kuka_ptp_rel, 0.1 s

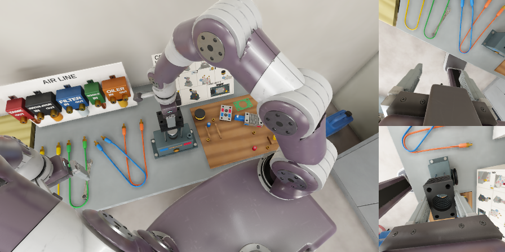R joints -20 32 20 96 -1 32 127, 439 -50 250, -1 -1 -100, 96 -27 0, 57. L joints 24 15 14 120 0 31 -24, 352 316 321, 0 0 -100, 0 -100 0, 94. Torso joints 861. Base. Camera 63 97 906, 41 -25 -88, -52 -85 0

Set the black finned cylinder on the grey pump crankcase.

R: PTP_REL {A1 0.04, A2 0.58, A3 0.18, A4 -0.31, A5 0.19, A6 -0.36, A7 -0.26}
R: GRIP(46.7)
